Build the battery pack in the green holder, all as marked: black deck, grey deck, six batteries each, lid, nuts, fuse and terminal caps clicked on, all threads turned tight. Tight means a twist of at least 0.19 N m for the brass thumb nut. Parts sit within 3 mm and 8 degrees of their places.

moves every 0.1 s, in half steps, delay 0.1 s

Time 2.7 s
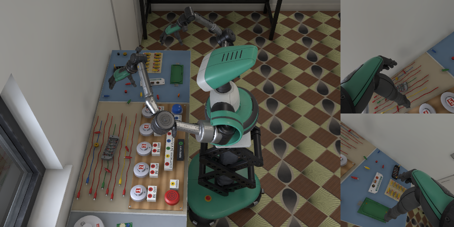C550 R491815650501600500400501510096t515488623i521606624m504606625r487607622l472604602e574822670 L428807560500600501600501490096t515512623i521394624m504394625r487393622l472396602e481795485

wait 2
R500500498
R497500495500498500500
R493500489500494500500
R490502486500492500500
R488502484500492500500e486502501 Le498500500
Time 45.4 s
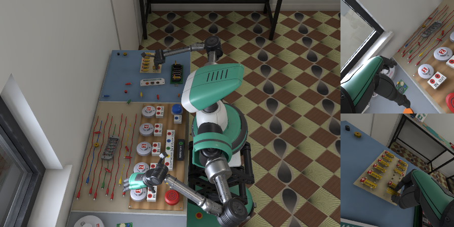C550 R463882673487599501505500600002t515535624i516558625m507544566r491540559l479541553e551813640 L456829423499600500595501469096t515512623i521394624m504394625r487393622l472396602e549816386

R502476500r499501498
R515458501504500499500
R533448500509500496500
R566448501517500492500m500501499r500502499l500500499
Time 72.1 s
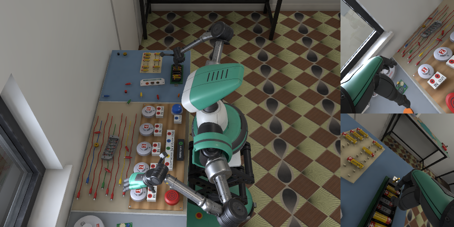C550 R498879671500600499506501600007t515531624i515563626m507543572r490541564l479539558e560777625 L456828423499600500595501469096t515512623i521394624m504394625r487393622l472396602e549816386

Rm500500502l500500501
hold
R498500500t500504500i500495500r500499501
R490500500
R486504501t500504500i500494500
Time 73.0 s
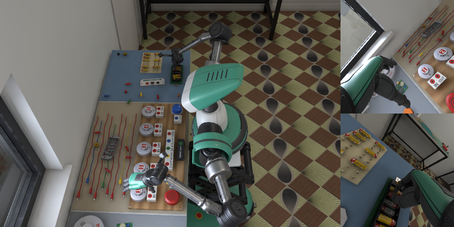C550 R495880671500600499506501600000t515537624i516555626m507543574r490540566l478539559e558779627 L456829423499600500595501469096t515512623i521394624m504394625r487393622l472396602e549816386

R500512502t500504500
R500512502t500504500
R500516502t501503499i500498499
R501516504t501506498i501494498m500500498r500500498l500500499
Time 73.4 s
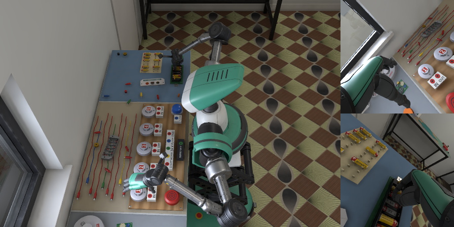C550 R495882671500600499506501600000t515540625i517552625m507543574r490540566l478539559e557780628 L456829423499600500595501469096t515512623i521394624m504394625r487393622l472396602e549816386

R501514506m500500497r500500497l501500497
R503516505t501507498i501494498m500500497
Ri501494498m500500497r500500497
Rm500500497r500501498l500501498
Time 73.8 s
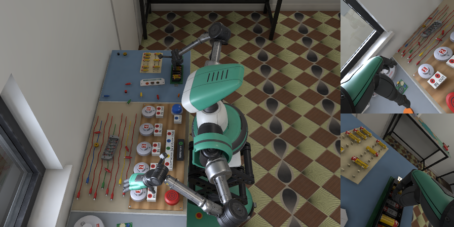C550 R495883672500600499506501600000t515539624i517551625m507543572r490540563l479539557e557781628 L456829422499600500595501469096t515512623i521394624m504394625r487393622l472396602e549816386

hold
hold
R503502503t501506498i501496499
R501484504t501500499i500503500m500500502r500500502l500500502
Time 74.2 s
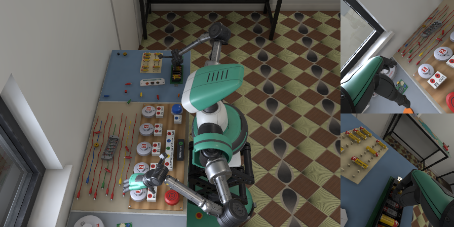C550 R495883672500600499506501600000t515539624i517551625m507543569r490541561l479540555e557781628 L456829422499600500595501470096t515512623i521394624m504394625r487393622l472396602e549816386

R499460504t500493500i498511501m500500505r500499503
R492438502t500490500i498513500m500500505r500499504l500500503
R463432499502500501500
R426442499501500504500
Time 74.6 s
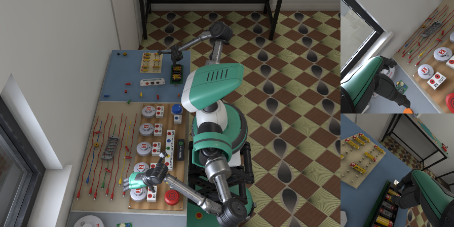C550 R494874673500600499506501600005t515533624i515561625m507543573r491540565l479540558e559777625 L456828423499600500595501469096t515512623i521394624m504394625r487393622l472396602e549816386

R396470503499500504500l500499501
R382492506499500504500
R380508506501500506500
R385512503501500506500e430578544
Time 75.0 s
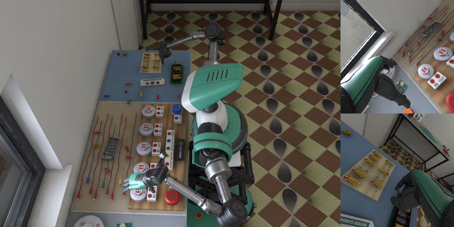C550 R472868673497600500506501600009t515530624i515564625m507543574r491540566l478539559e551784631 L456829423499600500595501469096t515512623i521394624m504394625r487393622l472396602e549816386

R412520501501500506500e444574532
R439526502
R451530502501498504500
R453530501501498504500e471576515
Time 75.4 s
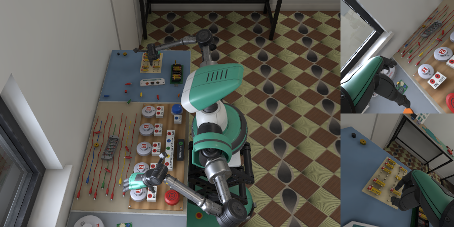C550 R455873673495600500506500600009t515530624i515564625m507543574r491540566l478539559e539800639 L456829423499600500595501469096t515512623i521394624m504394625r487393622l472396602e549817386

R460528504501500504500e469550508
R466524504e465506498
R465520500e454470490
R468518497501498504500
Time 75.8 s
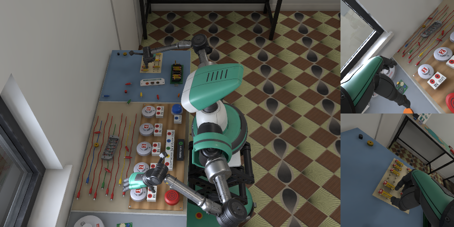C550 R446878674493600500506500600009t515530624i515564625m507543574r491540566l478539559e532809640 L456828423499600500595501469096t515512623i521394624m504394625r487393622l472396602e549817386

R481510498
R494504499
hold
hold
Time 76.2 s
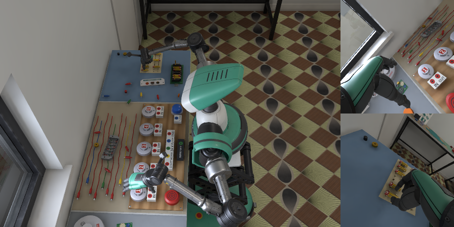C550 R443880674492600501505500600009t515530624i515564625m507543574r491540566l478539559e527805639 L456829423499600500595501469096t515512623i521394624m504394625r487393622l472396602e549816386

R502514500
R502528501500502498500
R500532502
R498526500500500500500
